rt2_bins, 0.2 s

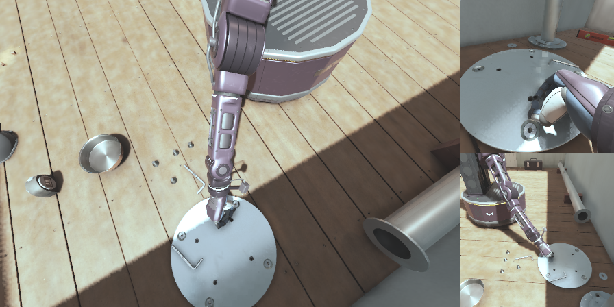R 432 -532 7, 53 16 -83, 28 -96 0, 2, tips 15 28 90, 15 48 91, 5 36 58, -8 34 51, -18 34 46. Camera 401 -504 555, -25 18 -95, 59 80 0

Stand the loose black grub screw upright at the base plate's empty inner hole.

0 128 128 128 128 128 128 255 128 127 129 128 129 129 128 128 128 128 128 128 128 128 128
